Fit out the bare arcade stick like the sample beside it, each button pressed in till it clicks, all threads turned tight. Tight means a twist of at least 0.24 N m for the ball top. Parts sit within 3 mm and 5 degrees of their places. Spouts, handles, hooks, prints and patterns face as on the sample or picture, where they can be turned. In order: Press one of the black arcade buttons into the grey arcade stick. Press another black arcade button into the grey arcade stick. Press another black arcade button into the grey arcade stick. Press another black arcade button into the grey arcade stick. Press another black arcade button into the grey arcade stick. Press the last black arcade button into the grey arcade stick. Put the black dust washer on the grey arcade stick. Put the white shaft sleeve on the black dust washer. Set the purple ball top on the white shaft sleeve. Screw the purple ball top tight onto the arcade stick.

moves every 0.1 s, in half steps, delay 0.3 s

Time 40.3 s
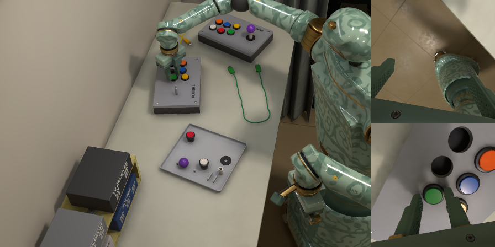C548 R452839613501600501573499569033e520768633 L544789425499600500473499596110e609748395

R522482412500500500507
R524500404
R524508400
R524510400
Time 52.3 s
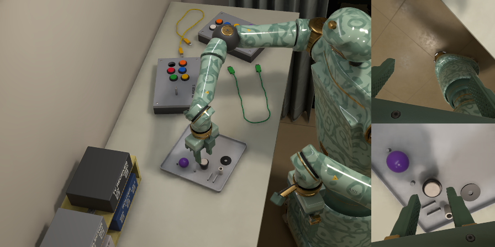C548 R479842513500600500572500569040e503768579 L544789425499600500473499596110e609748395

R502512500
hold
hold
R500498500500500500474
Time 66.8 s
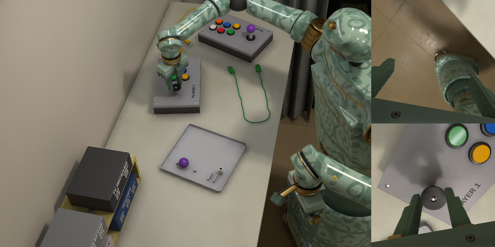C548 R455834591500600500573500569035e516764627 L544789425499600500473499596110e609748395

R502532500
R502524500
hold
hold
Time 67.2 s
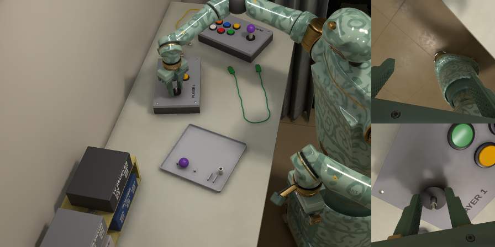C548 R455840591500600500573499569035e515767626 L544789425499600500473499596110e609748395

hold
R500500500500500500513
hold
hold
hold
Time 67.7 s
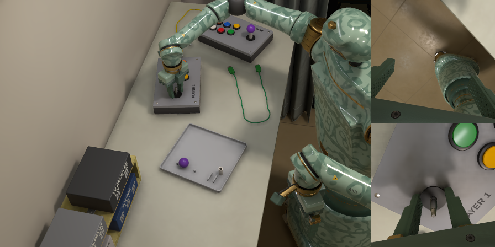C548 R455842591500600500573500569046e515767626 L544789425499600500473499596110e609748395

R502488500
R502466500
R502440498e506466501
R505416495
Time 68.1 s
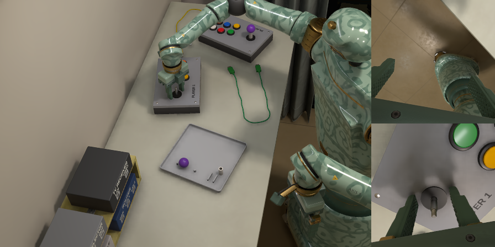C548 R455841591500600500573500569048e515767626 L544789425499600500473499596110e609748395

R514420474
R528448441
R538480416
R543504409
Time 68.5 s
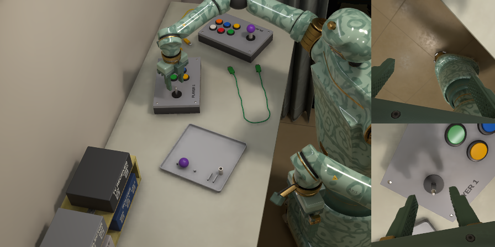C548 R456826589500600500573500569048e517759627 L544789425499600500473499596110e609748395

R543516407500500500484
R543520407
R544518405
R544518405498500498500
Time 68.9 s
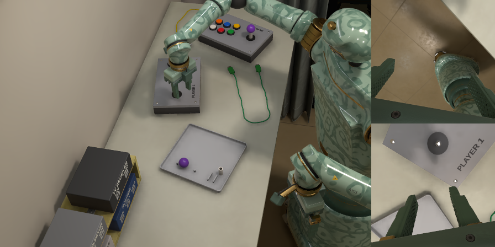C548 R465825569500600501573500569046e514757621 L544789425499600500473499596110e609748395

R543518407
R543518407
R543518407
R544518405
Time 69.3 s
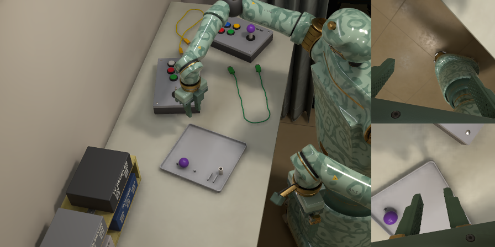C548 R474829548500600501573499569032e508759609 L544789425499600500473499596110e609748395

R546518405
R543516407
R541518409
R541520411
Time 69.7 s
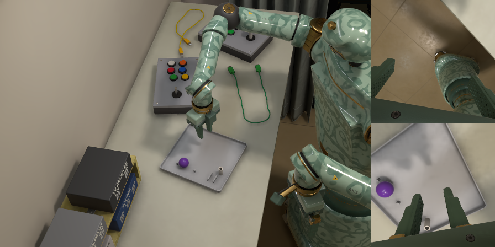C548 R484833527500600501573499569032e504761594 L544789425499600500473499596110e609748395

R535522426
R523524453
R511520477
R503508492
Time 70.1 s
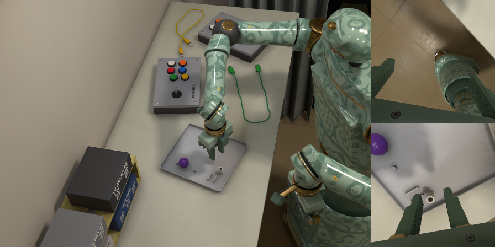C548 R491837510500600501573499569032e503764580 L544789425499600500473499596110e609748395

hold
hold
hold
hold
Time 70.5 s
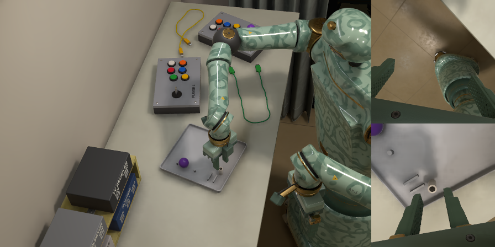C548 R493841505500600500573500569032e504766574 L544789425499600500473499596110e609748395

R502500502
hold
hold
R500498502
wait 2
R500514500
R500528500
R500530500500498500500
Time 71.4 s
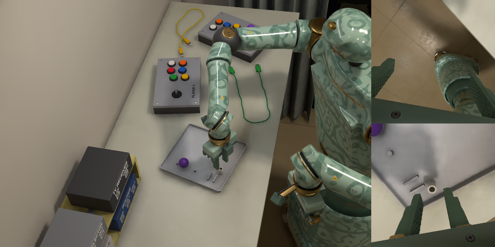C548 R493841505500600500573500569032e503766574 L544789425499600500473499596110e609748395

R500526500
R500524500
R500520500
R502512500
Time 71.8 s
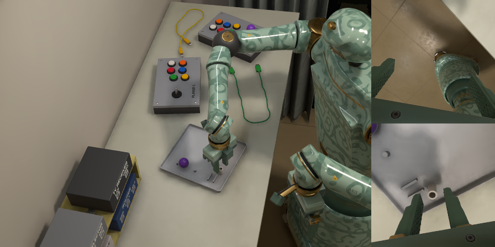C548 R493847505500600500572500569032e503770573 L544789425499600500473499596110e609748395

hold
hold
R500498500498500500475
hold
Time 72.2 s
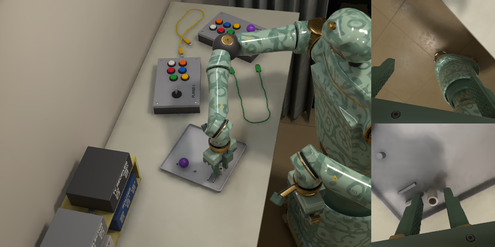C548 R493850505500600500572500569032e503772573 L544789425499600500473499596110e609748395

hold
hold
hold
hold
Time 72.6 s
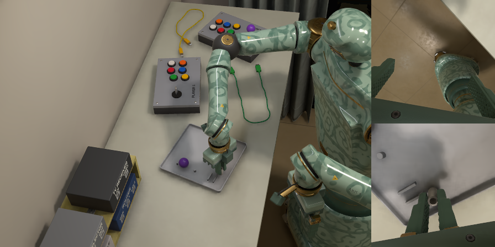C548 R493850505500600499572500569013e503772573 L544789425499600500473499596110e609748395

R500478502
R497456508
R487448535
R473452565
R464464586502500500500
R461472593
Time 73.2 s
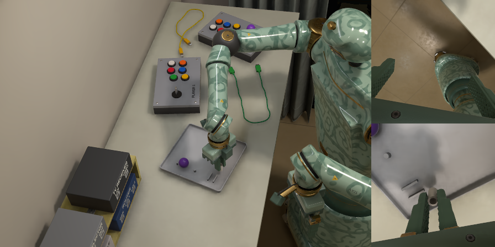C548 R492842508500600499572500569013e503767577 L544789425499600501473499596110e609748395

R458476595
R458476597
R458478595
R458476595
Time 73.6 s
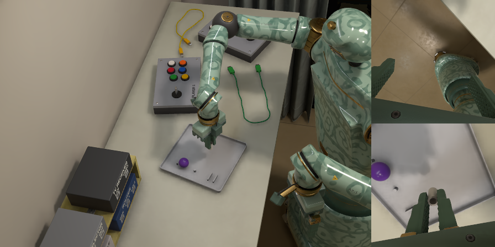C548 R483836528500600500572500569013e504762595 L544789425499600501473499596110e609748395

R458476595
R459476593
R458476595
R458476595
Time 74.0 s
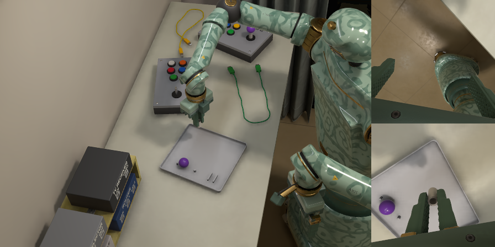C548 R475831547500600500572500569013e507760607 L544789425499600501473499596110e609748395

R458476595
R458478595
R459478593
R462482585
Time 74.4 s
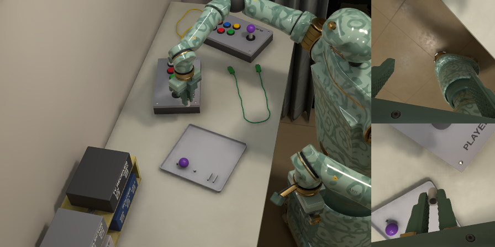C548 R464826570501600500572500569013e514758622 L544789425499600501473499596110e609748395

R471496565e509496511
R480508542
R491506519
R499502504
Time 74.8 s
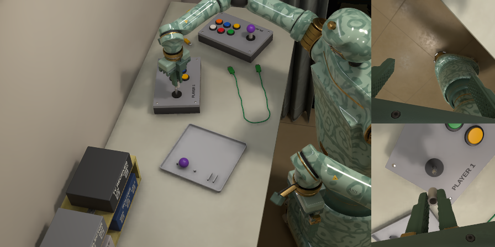C548 R457823589501600500572500569013e517758626 L544789425499600500473499596110e609748395

hold
hold
hold
hold
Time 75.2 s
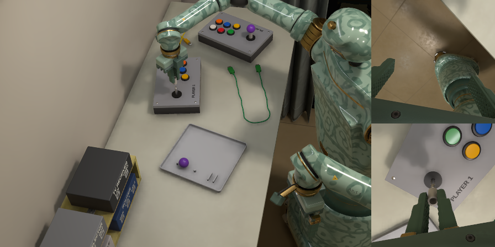C548 R455824591501600500572499569013e517758627 L544789425499600500473499596110e609748395

R500500498
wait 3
R502512500
R502524500
R502524500
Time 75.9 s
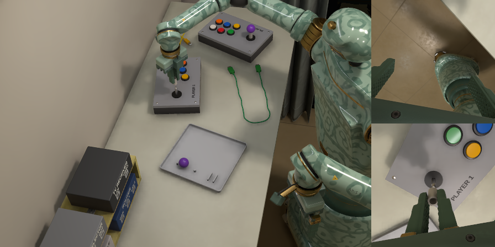C548 R455824591501600500572499569013e517758626 L544789425499600500473499596110e609748395

R502518500
R502516500
R500518500
R500522500
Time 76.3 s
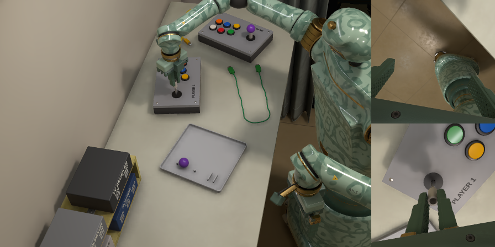C548 R455828591501600500572499569013e517760627 L544789425499600500473499596110e609748395

R500526500
R500528500
R500526500
R500516500
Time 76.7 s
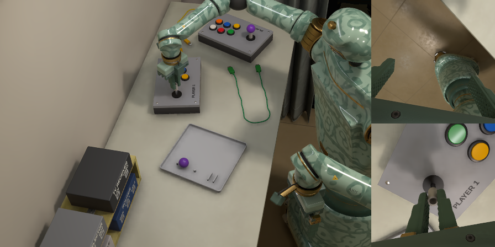C548 R455833591501600500572499569013e516763626 L544789425499600500473499596110e609748395

hold
hold
R500500500500500502515
hold
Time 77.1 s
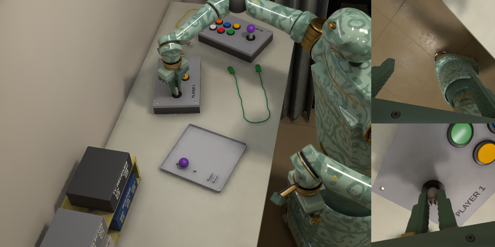C548 R455838591501600500572499569013e515765626 L544789425499600500473499596110e609748395

hold
R502498500
R502494500
R502476500
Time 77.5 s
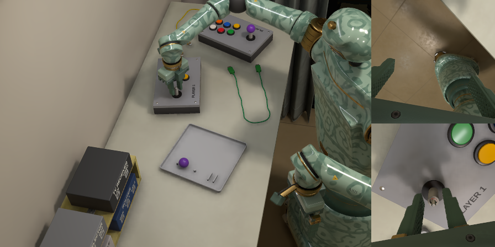C548 R455838591500600500572500569028e516765626 L544789425499600500473499596110e609748395

R502456498
R504436484
R505428464
R507458434
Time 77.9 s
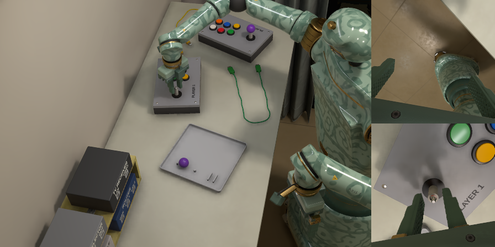C548 R455833590500600500572500569028e516762627 L544789425499600500473499596110e609748395

R509498408500500498522
R509518396
R511520396
R511518396
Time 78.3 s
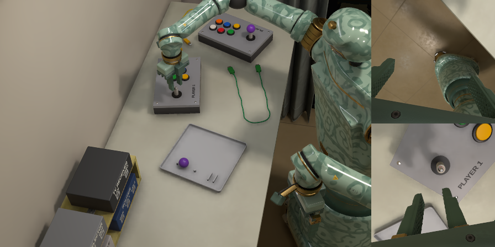C548 R457824577500600500572500569037e513758620 L544789425499600500473499596110e609748395

R511520396
R511522396
R510520398
R510518398
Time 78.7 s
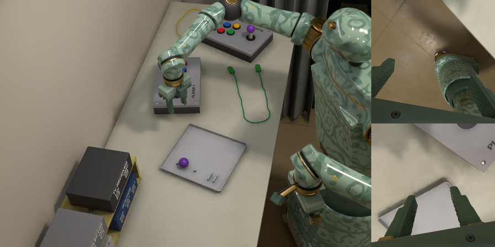C548 R458829554501600501572499569050e507760605 L544789425499600500473499596110e609748395

R510520398
R508522400498500502500
R509524406
R507526432
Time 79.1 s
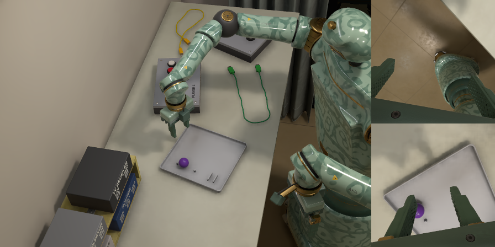C548 R460834531501600501572499569050e503764587 L544789425499600500473499596110e609748395

R504524460
R500514484
hold
hold
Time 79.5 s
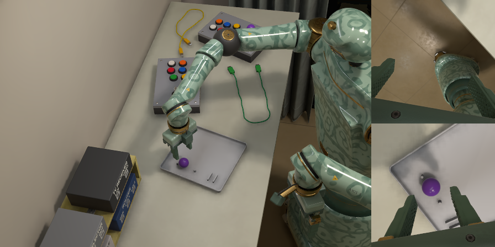C548 R462839516500600500572500569050e503769573 L544789425499600500473499596110e609748395

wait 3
R500498502
hold
R500498502
hold
hold
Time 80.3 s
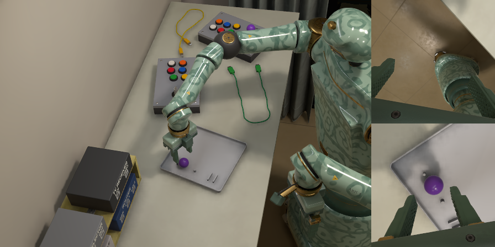C548 R461840515500600500572500569050e503769572 L544789425499600500473499596110e609748395

R502516502
R502532502500502500500
R502534500
R502530500
R500528500
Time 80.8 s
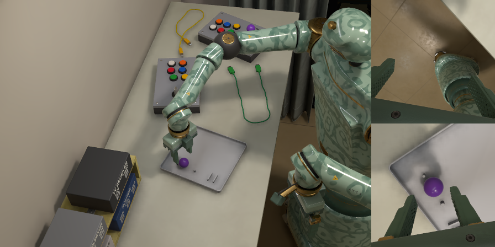C548 R462843516500600500573500569050e503771572 L544789425499600500473499596110e609748395

R500526500
R500514500
hold
hold
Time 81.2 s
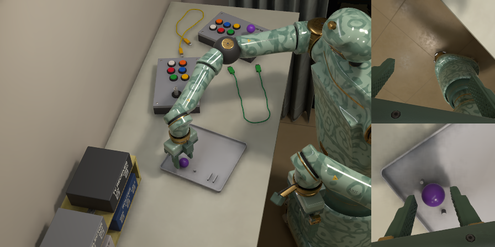C548 R462850515500600500573500568050e503775571 L544789425499600500473499596110e609748395

R502500500500500500473
hold
hold
hold
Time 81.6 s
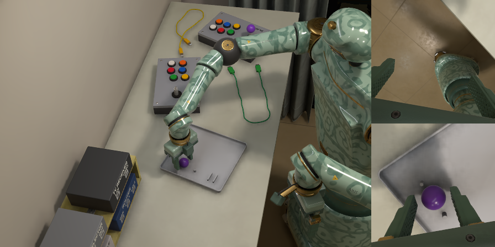C548 R462850515500600500573500569034e503776571 L544789425499600500473499596110e609748395

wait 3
R502478502
R501458508500498500500
R498446532500492500500
R495448562500486500500
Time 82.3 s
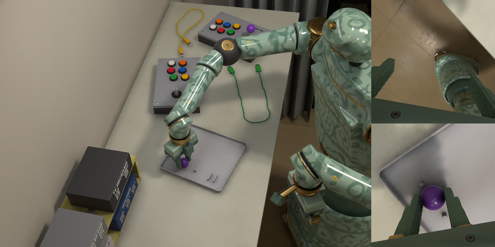C548 R462849516500600500573500569033e503775572 L544789425499600500473499596110e609748395

R494456584500482498500
R495464594502480498500
R492468598502478500500
R492470598500478500500
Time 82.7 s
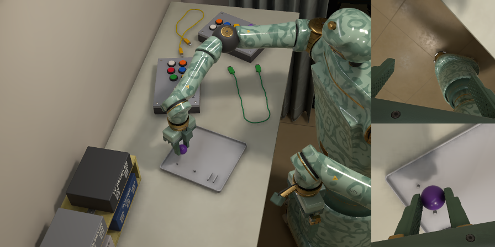C548 R461838527500600500566500575033e503767584 L544789425499600501473499596110e609748395

R492470598500478498500
R492470598502478498500
R492468598502478500500
R492468598500478500500
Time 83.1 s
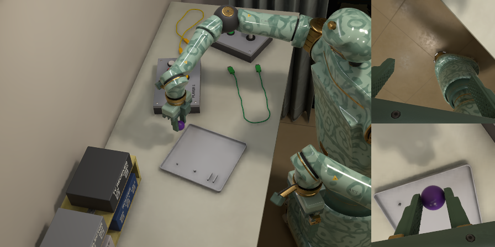C548 R459832549500600500552500585033e506762602 L544789425499600501473499596110e609748395

R492470598500478500500
R492472598502480500500
R493472594502480500500
R494476588502480500500
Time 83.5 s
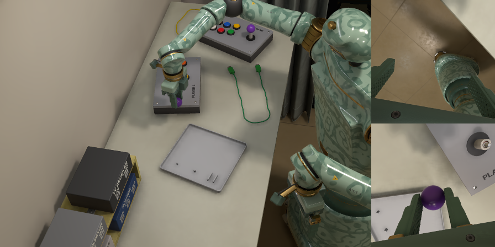C548 R457825570500600499537500593033e512758617 L544789425499600501473499596110e609748395

R495490566502486500500
R496504540500492498500
R499506518500496500500
hold
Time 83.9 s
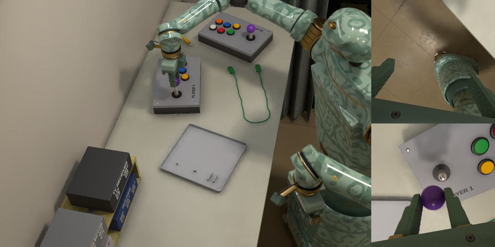C548 R456821589500600500524500597033e517757626 L544789425499600500473499596110e609748395

R500498500
hold
R500502500
R502516498e496500497
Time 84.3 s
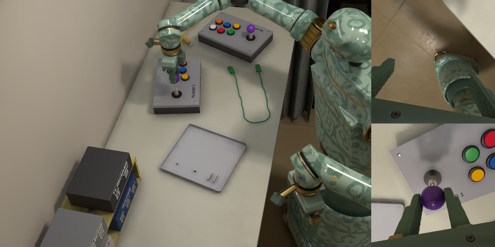C548 R456822591500600500522500598033e518757627 L544789425499600500473499596110e609748395

R502530498
R500530500
R500524500
R502518500
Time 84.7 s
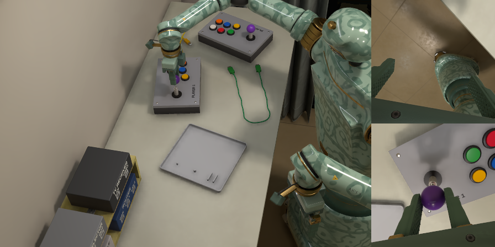C548 R456825591500600500522500597033e517758627 L544789425499600500473499596110e609748395

R502514500500506500500
R500508500500544500500
R502504500500586500500
R502504500500606498500
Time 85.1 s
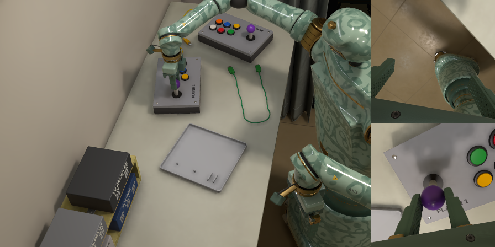C548 R455830591500600500524500597033e517760627 L544789425499600500473499596110e609748395

R502504500498610498500
R502504500498610500500
R502504500498610500500
R502504500498612498500
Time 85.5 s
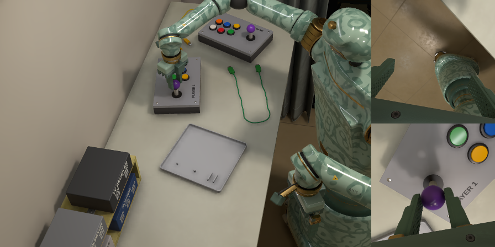C548 R455830591500600501582500557033e517761627 L544789425499600500473499596110e609748395

R502504498498612500500
R502504498498610500500
R502504498498610500500e502502502
R500504500498610500500
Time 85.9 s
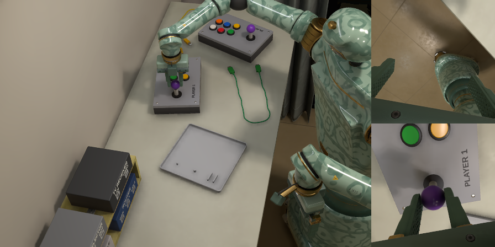C548 R455830591500600501597500477033e516763627 L544789425499600500473499596110e609748395

R500504500498612500500
R500504500498612500500
R500504498498610500500
R500504498498610502500
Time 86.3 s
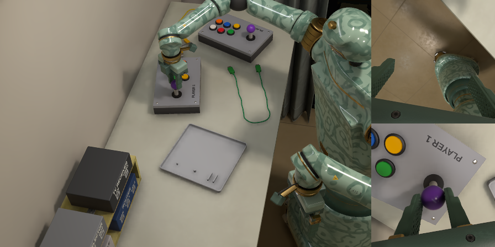C548 R455830591500600501548501412033e516764627 L544789425499600500473499596110e609748395

R500504500498610502500
R500504500498612502500
R500504500498612502500
R500504500498610502500
